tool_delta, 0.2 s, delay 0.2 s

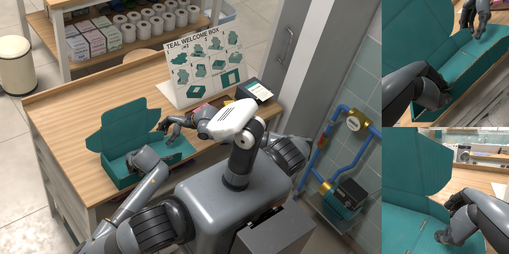R 30 1313 1163, -46 83 -32, -58 -1 82, 41, tips 17 18 124, 26 76 125, 6 75 124, -15 75 121. L -55 1299 968, 4 100 -5, 44 -6 -90, 0, tips 17 -39 123, 24 -54 125, 6 -51 123, -13 -48 121. Base. Camera 1357, 8 73 68, 99 -10 0

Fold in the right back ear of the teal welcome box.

R509467508490484490497t500503500i500500500m500497500r500497500 L500501504499500500500t505465480i498524488m500508496r501506497 B500500500
